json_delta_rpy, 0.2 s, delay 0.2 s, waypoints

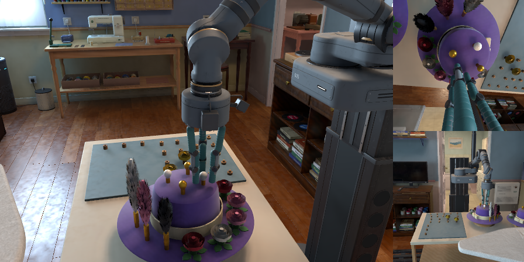R 496 205 939, 1 -2 -100, 81 -59 2, 28. Camera 652 831 1336, -20 -89 -41, -98 22 0

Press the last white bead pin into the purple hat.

{"arm": {"position": {"x": -0.3, "y": -0.1, "z": 5.3}, "rotation": {"roll": 0.1, "pitch": -0.1, "yaw": 0.1}}}
